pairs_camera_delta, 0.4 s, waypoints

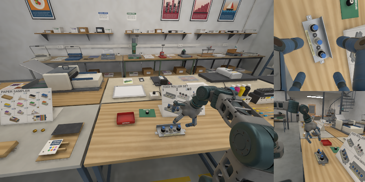R 286 174 685, -17 63 76, 80 -36 47, 96, tips 0 -56 158, 60 0 158, 0 59 158, -59 0 158. Base. Camera 702, 0 -87 -49

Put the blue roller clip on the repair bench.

position x=-11 y=+47 z=+81 rotation rx=-14.3 ry=-0.7 rz=-9.9 grip=-36 thumb thumb_x=+0 thumb_y=+20 thumb_z=+0 index index_x=-19 index_y=+0 index_z=+0 middle middle_x=+0 middle_y=-19 middle_z=+0 ring ring_x=+19 ring_y=+0 ring_z=+0
